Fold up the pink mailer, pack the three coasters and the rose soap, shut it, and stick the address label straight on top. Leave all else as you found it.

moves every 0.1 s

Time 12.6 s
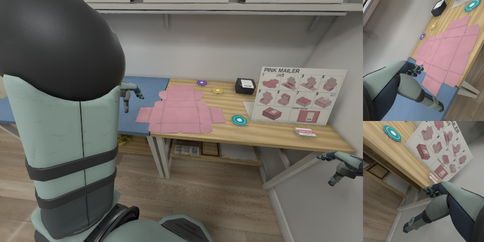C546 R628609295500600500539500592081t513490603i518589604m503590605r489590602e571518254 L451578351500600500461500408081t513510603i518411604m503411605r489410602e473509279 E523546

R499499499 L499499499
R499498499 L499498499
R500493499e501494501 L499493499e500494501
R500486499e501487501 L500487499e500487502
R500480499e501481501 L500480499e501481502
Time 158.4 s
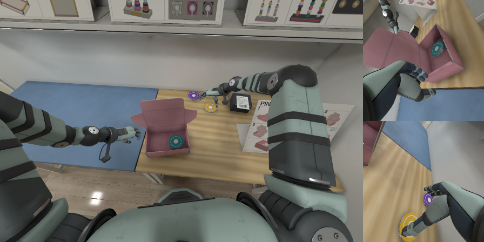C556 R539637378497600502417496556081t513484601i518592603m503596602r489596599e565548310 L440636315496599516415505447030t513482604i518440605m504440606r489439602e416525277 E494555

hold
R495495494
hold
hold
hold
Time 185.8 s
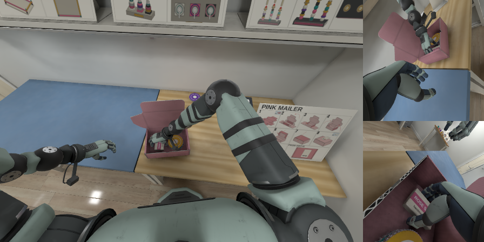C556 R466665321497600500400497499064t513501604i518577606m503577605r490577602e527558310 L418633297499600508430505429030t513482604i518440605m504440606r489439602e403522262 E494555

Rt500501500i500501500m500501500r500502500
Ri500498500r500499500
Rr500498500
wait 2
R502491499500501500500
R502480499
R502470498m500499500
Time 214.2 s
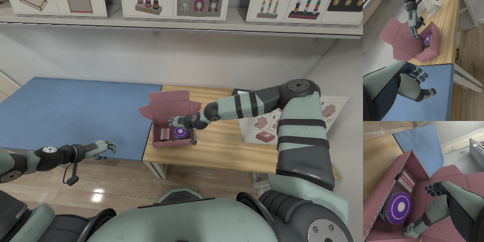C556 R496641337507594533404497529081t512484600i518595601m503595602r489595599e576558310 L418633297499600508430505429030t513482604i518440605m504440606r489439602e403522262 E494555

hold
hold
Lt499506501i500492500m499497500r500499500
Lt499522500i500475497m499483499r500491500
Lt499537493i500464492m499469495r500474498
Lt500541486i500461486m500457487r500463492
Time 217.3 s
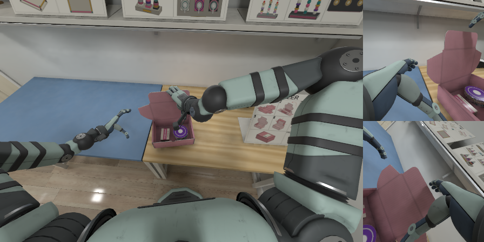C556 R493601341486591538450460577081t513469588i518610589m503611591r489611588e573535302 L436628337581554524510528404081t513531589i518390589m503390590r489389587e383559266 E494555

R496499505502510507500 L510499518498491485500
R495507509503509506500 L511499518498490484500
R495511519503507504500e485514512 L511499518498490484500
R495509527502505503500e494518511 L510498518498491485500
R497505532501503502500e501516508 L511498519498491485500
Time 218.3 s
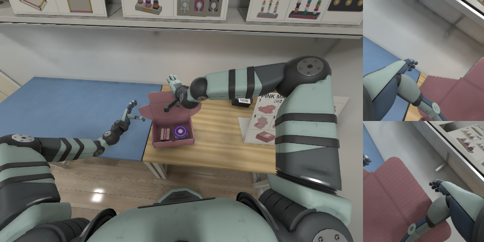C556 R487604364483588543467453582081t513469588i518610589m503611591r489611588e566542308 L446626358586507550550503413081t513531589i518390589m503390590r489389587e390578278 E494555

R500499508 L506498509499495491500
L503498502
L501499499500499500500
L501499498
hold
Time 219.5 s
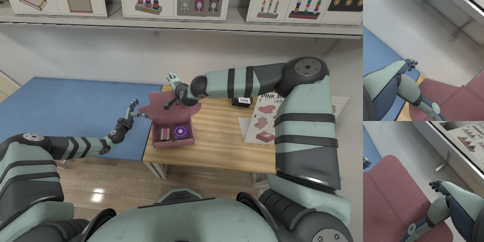C556 R487603366483588544467453582081t513469588i518610589m503611591r489611588e565543308 L447626361584501554554497416081t513531589i518390589m503390590r489389587e392580280 E494555

hold
R500510496
R500519494
R501520495
R501513497
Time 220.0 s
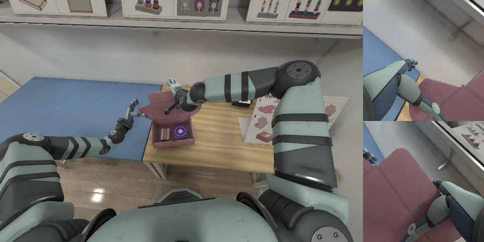C556 R487610365483588544467453582081t513469588i518610589m503611591r489611588e565545309 L447626361584501554554497416081t513531589i518390589m503390590r489389587e392580280 E494555

R501508495
R502504491501500501500
R503502488502500501500
R502502488502500500500
R502503489503500501500
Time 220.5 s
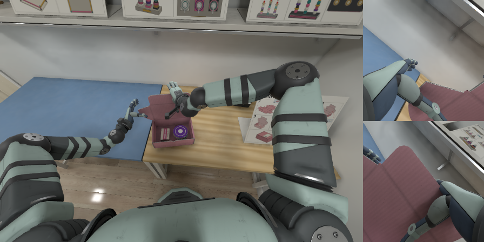C556 R487611361482587546468451581081t513469588i518610589m503611591r489611588e565546310 L447626361584501554554497416081t513531589i518390589m503390590r489389587e392580280 E494555

R502504489505500502500
R502506488507500502500
R501509488508500502500
R501512489509500503500
R501517490510500504500
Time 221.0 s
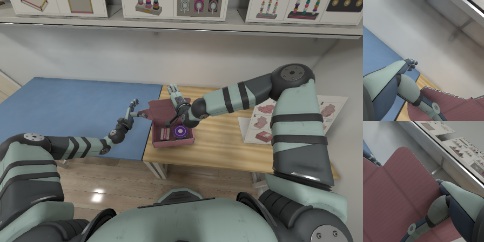C555 R487612356477578558471438573081t513469588i518610589m503611591r489611588e564548311 L447625361584501554554497416081t513531589i518390589m503390590r489389587e392580281 E494555

R500522490511500504500
R500526492511500504500 L501501502
R500522496513500506500
R500516498514500506500
R500515498514500506500
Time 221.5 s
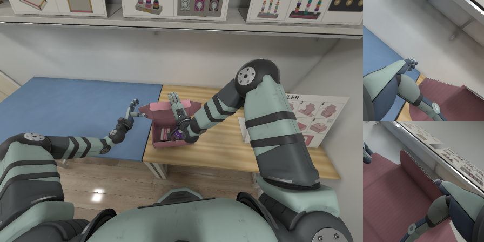C556 R487621353472563572476423559081t513469588i518610589m503611591r489611588e543545310 L447626361584501554554497416081t513531589i518390589m503390590r489389587e393580280 E494555

R500515500513499506500
R500514503512499505500
R499513505511500504500
R500511505508500504500
R500507503
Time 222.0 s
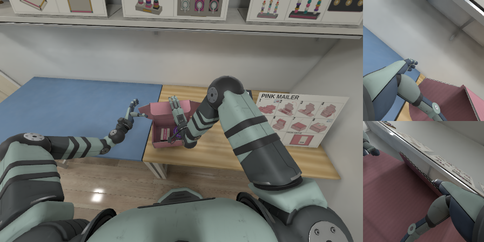C556 R486627355467548582482412544081t513469588i518610589m503611591r489611588e528555309 L447626361584501554554497416081t513531589i518390589m503390590r489389587e392580280 E494555

R501499499500500500500
R502493496496500499500
R503487494491500497500
R503484494488500495500
R503482496486500495500
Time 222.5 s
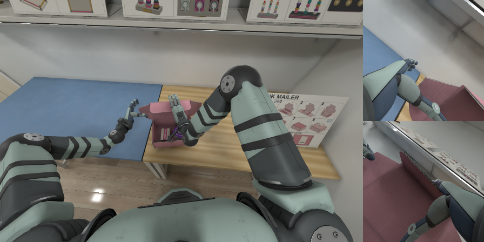C556 R487623353471560574477420556081t513469588i518610589m503611591r489611588e535548309 L447626361584501554554497416081t513531589i518390589m503390590r489389587e393580280 E494555

R502482498486500495500
R502483498488500496500
R504483497490499497500
R516485497494499498500 L502499499
R527488496496499500500e515473486
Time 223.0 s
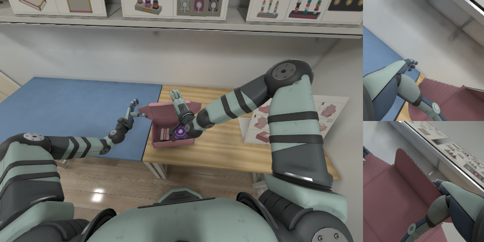C556 R491615352475574562472433569081t513469588i518610589m503611591r489611588e561545309 L447626361584501554554497416081t513531589i518390589m503390590r489389587e392580280 E494555

R530492499496500506500e487458480 L502499498
R530496504495500511500e461458479 L502499498
R528497509495500514500e451473485
R525498512495500515500e464497497 L502500499
R523500513494500517500e483512507 L503500500
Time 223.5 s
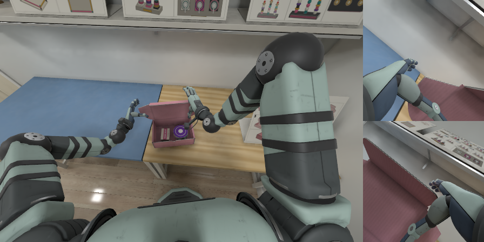C556 R505614356460573555486436575081t513469588i518610589m503611591r489611588e547530302 L448626361584501554554497416081t513531589i518390589m503390590r489389587e393580281 E494555

R522501512494500518500 L504499500501500501500
R520502510494500518500 L504499499
R518503509494500517500 L503499498
R516504507494500517500 L503499498
R514505507494500517500
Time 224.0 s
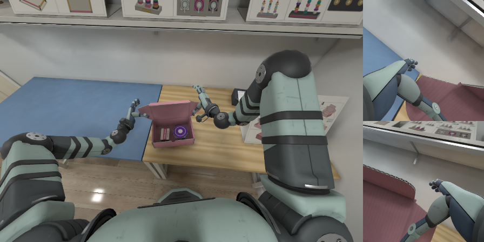C556 R513615361439563547505444583081t513469588i518610589m503611591r489611588e553539308 L449626361584501554554498416081t513531589i518390589m503390590r489389587e393581281 E494555

R511506506494500517500 L502499499
R509506506493499517500e529520505 L502499499
R507507505493499517500e532521504 L503499499
R507507504493500517500e531523502 L503499499501500500500
R505507503494500517500e524523502 L502499499
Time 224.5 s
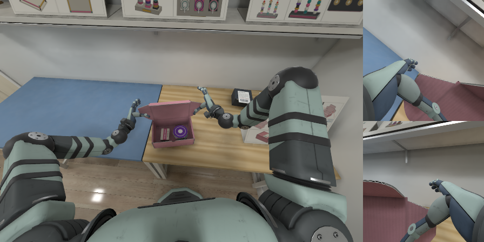C556 R516618364421547540520459589081t513469588i518610589m503611591r489611588e567549310 L450626361584501554554499416081t513531589i518390589m503390590r489389587e393581281 E494555

R504507503494500517500 L501499499
R502507503493500517500e513522502 L501498499
R500508502493500516500e514522501 L501499499
R500508502493500516500e514524500 L502499499
R501508502494500517500
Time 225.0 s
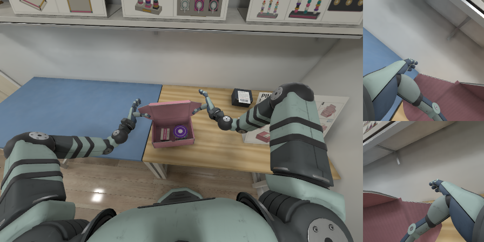C556 R516622366410526535530478593081t513469588i518610589m503611591r489611588e576561311 L451625361584501554554499416081t513531589i518390589m503390590r489389587e394581282 E494555

R500508502494500517500 L502499499
R499508502493500516500e509525498 L502500499
R499508502493500516500e511525497
R501508502493500516500 L502499498501500500500
R500506500495500513500
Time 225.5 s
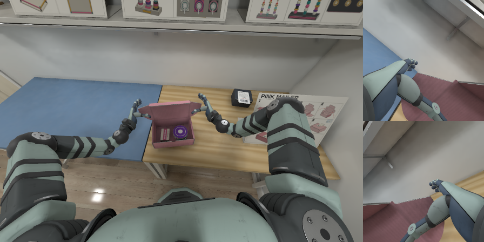C556 R516626368406505533533497594081t513469588i518610589m503611591r489611588e580574310 L451626361584500554554499416081t513531589i518390589m503390590r489389587e394582282 E494555

hold
R499500499
hold
hold
hold
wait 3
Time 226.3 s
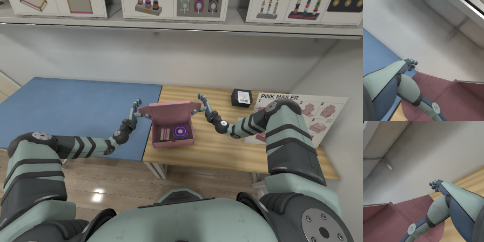C556 R516626368406500533533501594081t513469588i518610589m503611591r489611588e580576310 L451626361584500554554499416081t513531589i518390589m503390590r489389587e394582282 E494555

R493498498 L508499500
R486498497501500500500 L515499501
R486499497 L516499501
R490500497 L511500500
R494500495 L507499497
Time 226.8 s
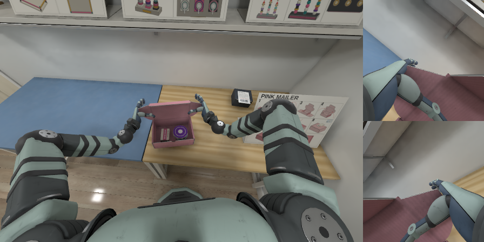C556 R511626367406500533533500594081t513469588i518610589m503611591r489611588e577577311 L457626361584500554554499416081t513531589i518390589m503390590r489389587e397583284 E494555

R498499493e503504499 L504499494
R500499491e508506497 L503499492501500500500
R500499490e508507497 L503499491
R499500489e506504497 L504499489
R499499488e506504497 L505499489
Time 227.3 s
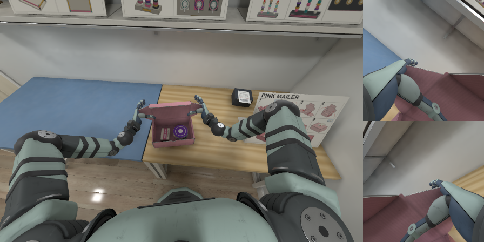C556 R510625363406500533533500594081t513469588i518610589m503611591r489611588e580578309 L458625358584500554554500416081t513531589i518390589m503390590r489389587e396583284 E494555

R498499488500501500500e505508497 L506499489500499500500
R496499488500503501500e503508498 L508499489500497500500
R493499488500505501500e499512499 L511499489500495500500
R490499487500507500500e497516499 L513499490500494500500
R488500487500508500500e495521499 L515499490500493500500e509517503
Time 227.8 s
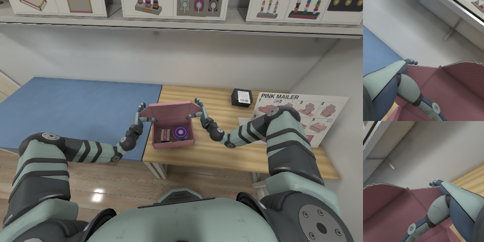C556 R509625358408500539539500592081t513469588i518610589m503611591r489611588e582583308 L460625353580500559559500420081t513531589i518390589m503390590r489389587e397586284 E494555

R487501487500509500500e494526498 L516500490501491500500e509525501
R486501489500509500500e492528497 L517500492501491500500e511529500
R485501491500508500500e490530496 L518500495500492500500e514529500
R484501493501507501500e490532494 L518500497500493500500e516527501
R485501495500507501500e491533491 L516500499500493500500e518524502
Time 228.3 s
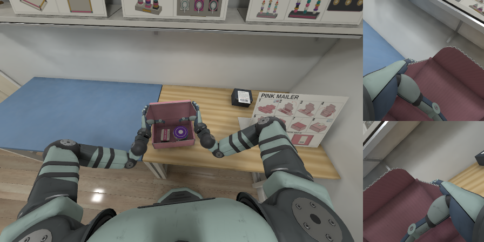C556 R502625354414500552552500586081t513469588i518610589m503611591r489611588e579596306 L468625350571501570570500429081t513531589i518390589m503390590r489389587e402599284 E494555

R488500497500506500500e492527491 L513500500501494500500e515520501
R492500498e494518494 L510500500e510516499
R495500498e496509497
L502500499500499499500
R499499499500501501500
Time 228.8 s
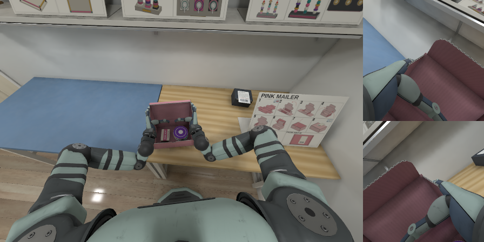C556 R498626353417500556556500583081t513469588i518610589m503611591r489611588e577605303 L472625351568500574574500432081t513531589i518390589m503390590r489389587e406605284 E494555

L501499499500500500500
hold
hold
R505499500501498500500t500501502i500498502m500498502r500498502 L495500499500502500500t500498502i500502502m500501502r500502502e492498495
R510499501500496500500t500505505i500495504m500495504r500494505e519493495 L490500499500504500500t500495505i500505505m500505505r500505505e483494491
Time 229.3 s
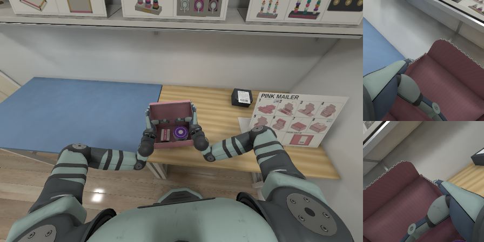C556 R499625353417500556556500583081t513469589i518610590m503610591r489611588e578604303 L471625350568500573573500432081t513531589i518390590m503390591r489389588e405605283 E494555

R515500503500494500500t500508507i500492507m500492507r500491507e528489492 L485499499500506500500t500492507i500508507m501508507r500508507e476489486
R517500504500492500500t500511508i500490508m500490508r500489508e529484492 L483499500500508500500t500489508i500511508m501511508r500510508e474484486
R519499506500491500500i500488508m500489508r500489507e528479493 L480500501500509500500i500512508m500511508r500511508
R520499506500490499500t500506504i500488507m500488507r500489507 L479500501500510500500t500494504i500512507m500512507r500512507
R521497503503488496500t500504503i500488507m500488506r500489505 L478497498501512504500t500496502i500511506m500512505r500512506
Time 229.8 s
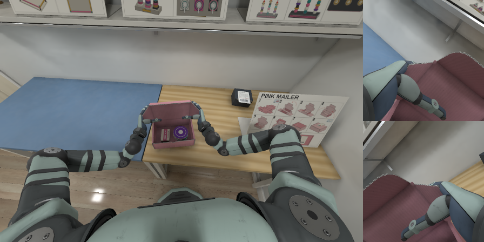C556 R508625356410500543543500590081t513481598i518595600m503597602r489596599e592596299 L462625351578500563563500422081t513519599i518405601m503404602r489403599e393597276 E494555

R522496499505486493500t500504503i500489505m500488504r500488503 L478496494502513508500t499496502i500511504m500512503r500512503
R522494496505486491500t500505503i500489503m500488502r500488502 L479495492503514510500t500494503i500511503m500511502r500512502
R522494496505485491500t500507503i500490501m500489500r500490501 L480494492504515510500t500493504i500509502m500509501r500511500
R521494497506485491500t500508503i500491500m500489500r500491500 L480494493504515510500t500493503i500508500m500510500r500510500
R521495499506485491500t500509503i500495500m500490500r500495500 L481495494503515510500t500492503i500508500m500510500r500505500
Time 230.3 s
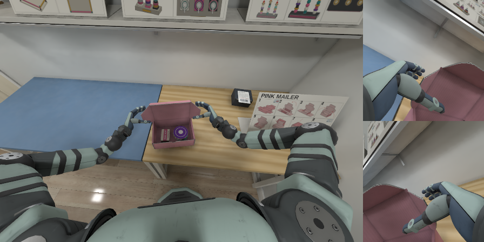C556 R517624355403509522521488597080t513488603i518580605m504580605r489581602e604584293 L453624348589509544543513410081t513513602i518419606m503419605r489420602e383584267 E494555

R518495501506485491500t500510502i500495500m500495500r500495500 L482495496503515510500t500490502i500504500m500505500r500505500
R515495503506485491500t500509501i500495500m500497500r500495500 L484495499504515510500t500489501i500504500m500504500r500504500
R511495506506485491500t500509500 L487495504504515510500t500489500i500504500
R508495510506485491500t500505500i500499500 L490496508504515510500t500495500i500501500m500501500
R504496513506485491500t500509501i500493500m500496500 L494496511503515510500t500492501i500507500m500504500
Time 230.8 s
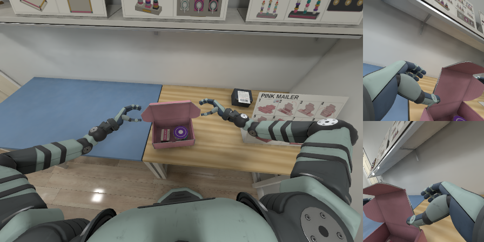C556 R526622357403526495488475596058t513502605i518573605m504573605r490573602e606577292 L444622348595526518511525404057t513497605i518427605m504427605r489427602e381577265 E494555

R500496515506485490500t500499500i500499500m500499500 L496496514503515510500t500501500i500501500m500501500
R497496515506485490500t500502500 L499496515504515510500t500499499
R494496514506485491500t500499499i500503500 L503496515504515510500
R490497511506486491500t500501499m500501500 L508496514504515510500t500498499
R485497508506486491500i500499500m500500499 L512496512504515510500t500490500i500506500m500503500
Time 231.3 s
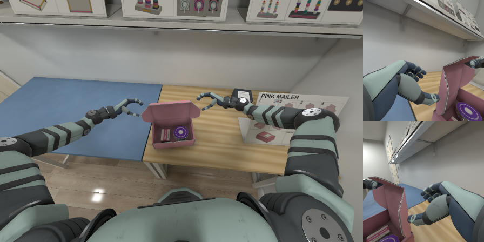C556 R524621363414543474459470586054t513505605i518572605m504572605r490573602e597575300 L445621355590542494480530407054t513495604i518428605m504428605r489427602e387575275 E494555

R481497505506486491500t500515499i500491499m500496499 L517497509504514510500t500499500i500499500m500499500
R480497503505487492500t500501500i500501500m500501500 L519497507504513509500m500499500
R487498501503492495500i500503500 L513498504502508506500
Li500499500
Ri500502500m500501500
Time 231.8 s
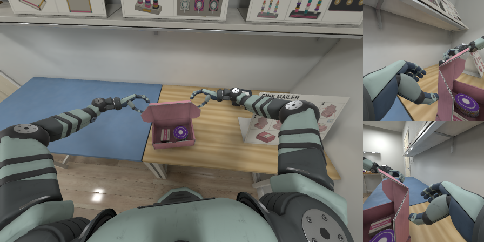C556 R517621365424554463441470575052t513508604i518572605m504572605r490573602e588574305 L451621358582554481460531414053t513493604i518428605m504428605r489427602e395574283 E494555

hold
hold
hold
R497500492499500500500 L507500494498501500500
R494500486497500500500 L514500489497501500500
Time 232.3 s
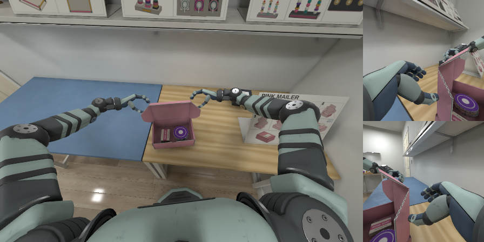C556 R517621364424554463441470575053t513507604i518572605m504572605r490573602e589573305 L452621357582554480460530414053t513493604i518428605m504428605r489427602e395573283 E494555

R493499483498500501500 L515499487
R493499485501500501500 L512498487501500500500
R492499485504500500500 L512498487504500500500
R490499485505500500500 L513499487505500500500
R488499486505500501500 L513499489505500500500
